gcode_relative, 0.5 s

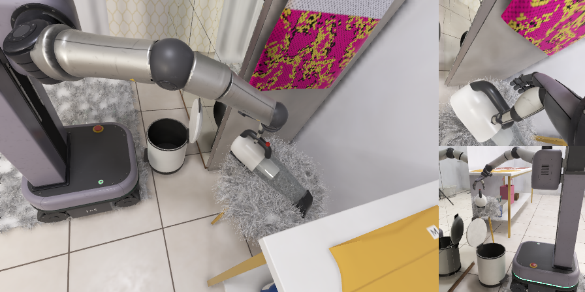R 636 -280 644, 0 0 -100, 80 60 0, 70, tips 12 -2 105, 18 81 105, 3 80 106, -11 81 102. Camera 213 -658 1197, 36 50 -79, 92 -31 23

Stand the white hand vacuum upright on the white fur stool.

G91 G1 X-30.1 Y-22.3 Z52.0 A0.0 B0.0 C0.0 S70.0
